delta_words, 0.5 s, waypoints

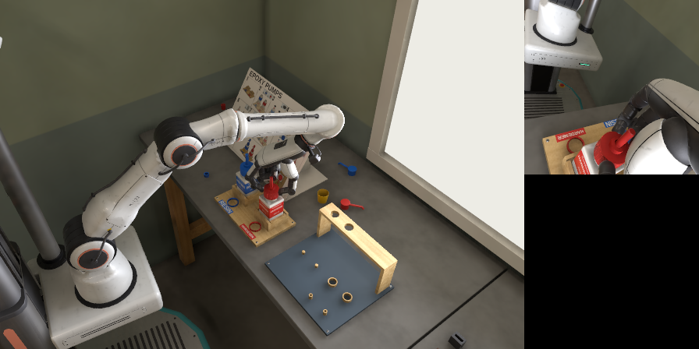R 17 990 983, -7 99 -13, -98 -4 20, 24, tips 23 34 155, 24 95 157, 9 64 89, -14 61 80, -31 60 72. Base. Camera 1942, -1 68 73, 100 1 0

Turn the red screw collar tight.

R right 1 away 1 tipaway 1 open 5t500496500i500504500m500500500r500500500l501500500 B500500500
